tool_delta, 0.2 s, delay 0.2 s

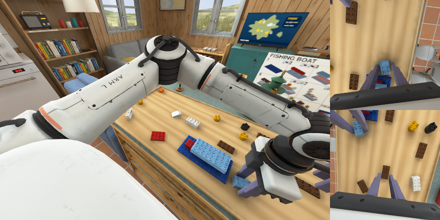R 455 361 107, 0 100 0, 64 0 77, 29. L 250 410 112, 0 100 0, -39 0 -92, 46. Base. Camera 431, 0 65 76, 100 0 0

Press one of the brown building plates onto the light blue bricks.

R500500500500500500500 L500500500500500500470 B500500500
